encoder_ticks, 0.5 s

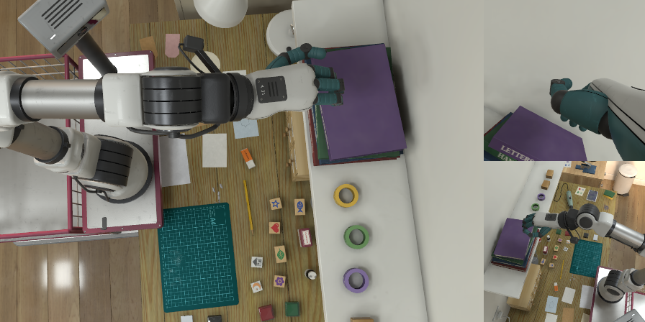R joints 14 -21 5 99 23 39 -17, 710 -83 690, 47 11 -88, 88 1 47, 0, tips 53 88 74, 21 83 125, 4 83 125, -12 84 122. Camera 589 -298 1376, 1 16 -99, 100 -8 0
2206,1804,2109,3176,2306,2495,1860,0,53,88,74,21,83,125,4,83,125,-12,84,122

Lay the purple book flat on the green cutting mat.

2214,1828,2133,3156,2263,2496,1846,0,53,88,74,21,83,125,4,83,125,-12,84,122
